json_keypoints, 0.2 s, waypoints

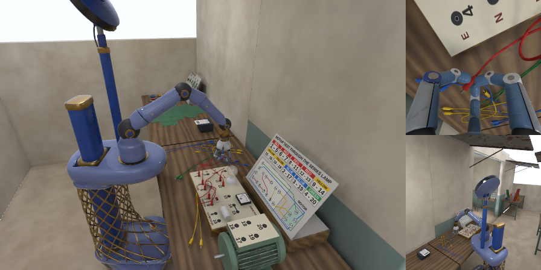R 563 180 66, -1 0 -100, -80 60 0, 7, tips 0 -14 132, 7 7 130, -7 8 131. Base. Camera 472 -1036 909, -3 88 -48, 100 3 1
{"arm": {"points": [564.2, 180.2, 186.4, 574.0, 171.6, 66.3, 552.6, 187.7, 66.4], "thumb": [0.0, -13.7, 132.3], "index": [6.7, 7.5, 130.2], "middle": [-6.8, 7.9, 130.8]}, "base": [0.0, 0.0, 0.000]}

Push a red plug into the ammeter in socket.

{"arm": {"points": [546.8, 156.6, 215.1, 552.7, 148.9, 95.0, 538.9, 163.5, 95.1], "thumb": [0.0, -6.5, 128.0], "index": [3.5, 2.3, 126.3], "middle": [-3.8, 1.9, 126.8]}}
